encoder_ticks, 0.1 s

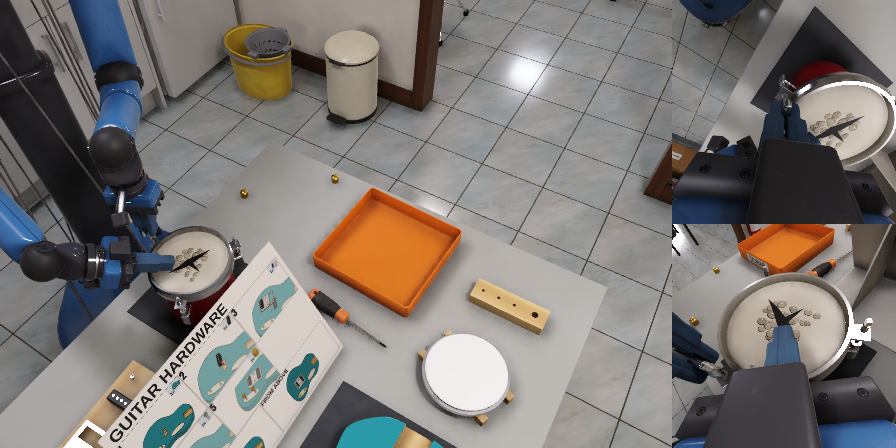R joints -13 13 69 64 -59 -83, 559 70 154, 27 86 -44, 95 -30 0, 0. L joints -19 12 99 0 -111 157, 478 75 185, 0 0 -100, 68 74 0, 8. Torso joints 830. Base. Camera 1319 -9 1100, -53 34 -78, 57 82 -3
1902,2199,2836,2778,1372,1102,0,1828,2189,3171,2050,783,3833,8,830,0,0,2048

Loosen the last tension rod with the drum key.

1900,2201,2827,2770,1374,1105,0,1829,2193,3178,2050,771,3945,0,830,0,0,2048
